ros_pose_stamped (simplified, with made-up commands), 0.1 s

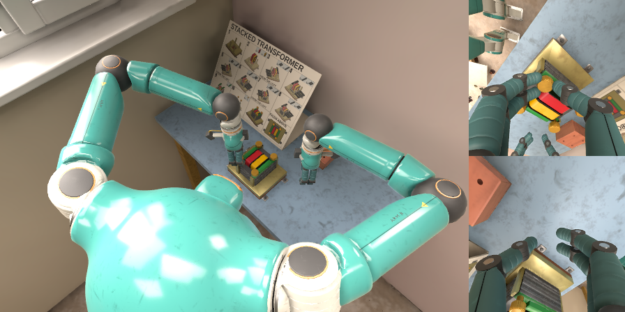R 402 -178 76, -1 0 -100, -94 -34 1, 25, tips 0 -22 145, 12 21 147, -12 20 146. L 370 32 112, 2 -10 -99, 97 23 0, 14, tips 0 16 145, 12 -15 146, -12 -16 146. Base. Camera -96 -183 916, 48 24 -84, 37 -93 -6
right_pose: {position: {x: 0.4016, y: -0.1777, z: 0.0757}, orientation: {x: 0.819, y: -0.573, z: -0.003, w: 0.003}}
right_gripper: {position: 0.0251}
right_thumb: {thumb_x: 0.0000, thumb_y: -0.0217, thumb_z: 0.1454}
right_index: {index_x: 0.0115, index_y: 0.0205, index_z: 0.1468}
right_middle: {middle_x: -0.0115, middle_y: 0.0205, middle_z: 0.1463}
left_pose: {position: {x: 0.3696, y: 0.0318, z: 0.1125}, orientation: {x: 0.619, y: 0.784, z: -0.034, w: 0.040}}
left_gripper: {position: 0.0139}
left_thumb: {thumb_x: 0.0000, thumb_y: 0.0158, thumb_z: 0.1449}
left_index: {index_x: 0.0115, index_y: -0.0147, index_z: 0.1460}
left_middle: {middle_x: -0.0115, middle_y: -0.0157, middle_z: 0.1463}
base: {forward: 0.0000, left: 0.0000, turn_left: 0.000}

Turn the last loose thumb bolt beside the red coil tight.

right_pose: {position: {x: 0.4016, y: -0.1775, z: 0.0756}, orientation: {x: 0.819, y: -0.573, z: -0.003, w: 0.003}}
right_thumb: {thumb_x: 0.0000, thumb_y: -0.0216, thumb_z: 0.1453}
right_index: {index_x: 0.0115, index_y: 0.0202, index_z: 0.1467}
right_middle: {middle_x: -0.0115, middle_y: 0.0211, middle_z: 0.1464}
left_pose: {position: {x: 0.3705, y: 0.0301, z: 0.1135}, orientation: {x: 0.796, y: 0.603, z: -0.018, w: 0.048}}
left_gripper: {position: 0.0001}
left_thumb: {thumb_x: 0.0000, thumb_y: 0.0018, thumb_z: 0.1389}
left_index: {index_x: 0.0115, index_y: -0.0047, index_z: 0.1420}
left_middle: {middle_x: -0.0115, middle_y: -0.0047, middle_z: 0.1423}
base: {forward: 0.0001, left: 0.0001, turn_left: 0.000}
